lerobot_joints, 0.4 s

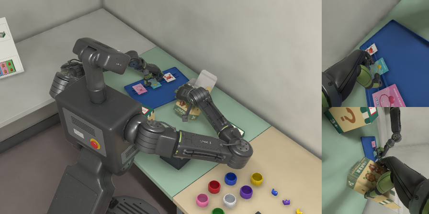R joints 64 55 -68 125 65 -48 -33, 457 -100 136, 59 4 -80, -2 100 3, 96, tips 16 -11 123, 21 105 124, 4 101 126, -13 100 123, -28 105 102. L joints 52 42 -58 89 50 -57 21, 576 201 9, 1 0 -100, -93 36 -1, 20, tips 17 -22 106, 17 -71 108, 6 -44 65, -10 -41 58, -21 -40 52. Torso joints 365. Base. Camera -682 -845 1396, 57 45 -69, 61 -79 -2
{"right_j1.pos": 63.6, "right_j2.pos": 55.5, "right_j3.pos": -68.4, "right_j4.pos": 125.2, "right_j5.pos": 64.7, "right_j6.pos": -47.6, "right_j7.pos": -32.9, "right_grip.pos": 100, "right_thumb_x.pos": 16.0, "right_thumb_y.pos": -11.2, "right_thumb_z.pos": 122.9, "right_index_x.pos": 21.2, "right_index_y.pos": 105.4, "right_index_z.pos": 123.8, "right_middle_x.pos": 4.0, "right_middle_y.pos": 100.7, "right_middle_z.pos": 126.1, "right_ring_x.pos": -13.0, "right_ring_y.pos": 100.0, "right_ring_z.pos": 122.7, "right_little_x.pos": -28.1, "right_little_y.pos": 104.6, "right_little_z.pos": 102.1, "left_j1.pos": 51.6, "left_j2.pos": 42.3, "left_j3.pos": -58.2, "left_j4.pos": 88.9, "left_j5.pos": 50.2, "left_j6.pos": -57.0, "left_j7.pos": 20.5, "left_grip.pos": 21, "left_thumb_x.pos": 17.0, "left_thumb_y.pos": -22.2, "left_thumb_z.pos": 106.3, "left_index_x.pos": 16.8, "left_index_y.pos": -70.8, "left_index_z.pos": 107.6, "left_middle_x.pos": 6.3, "left_middle_y.pos": -44.0, "left_middle_z.pos": 64.9, "left_ring_x.pos": -9.5, "left_ring_y.pos": -41.1, "left_ring_z.pos": 57.8, "left_little_x.pos": -21.5, "left_little_y.pos": -40.5, "left_little_z.pos": 52.4, "t1.pos": 365.2, "forward.pos": 0.0, "left.pos": 0.0, "turn_left.pos": 0.0}

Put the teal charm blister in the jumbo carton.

{"right_j1.pos": 63.6, "right_j2.pos": 55.5, "right_j3.pos": -68.4, "right_j4.pos": 125.3, "right_j5.pos": 64.7, "right_j6.pos": -47.7, "right_j7.pos": -32.8, "right_grip.pos": 88, "right_thumb_x.pos": 14.7, "right_thumb_y.pos": -1.1, "right_thumb_z.pos": 125.8, "right_index_x.pos": 20.9, "right_index_y.pos": 98.5, "right_index_z.pos": 125.8, "right_middle_x.pos": 4.4, "right_middle_y.pos": 94.1, "right_middle_z.pos": 126.7, "right_ring_x.pos": -13.0, "right_ring_y.pos": 99.2, "right_ring_z.pos": 122.2, "right_little_x.pos": -28.2, "right_little_y.pos": 104.7, "right_little_z.pos": 102.3, "left_j1.pos": 53.2, "left_j2.pos": 42.8, "left_j3.pos": -57.5, "left_j4.pos": 90.7, "left_j5.pos": 51.2, "left_j6.pos": -59.6, "left_j7.pos": 20.9, "left_grip.pos": 6, "left_thumb_x.pos": 17.2, "left_thumb_y.pos": -24.8, "left_thumb_z.pos": 106.0, "left_index_x.pos": 16.9, "left_index_y.pos": -67.8, "left_index_z.pos": 105.9, "left_middle_x.pos": 6.3, "left_middle_y.pos": -44.0, "left_middle_z.pos": 65.7, "left_ring_x.pos": -10.5, "left_ring_y.pos": -42.0, "left_ring_z.pos": 57.0, "left_little_x.pos": -21.5, "left_little_y.pos": -41.4, "left_little_z.pos": 51.6, "t1.pos": 365.2, "forward.pos": 0.0, "left.pos": 0.0, "turn_left.pos": 0.0}
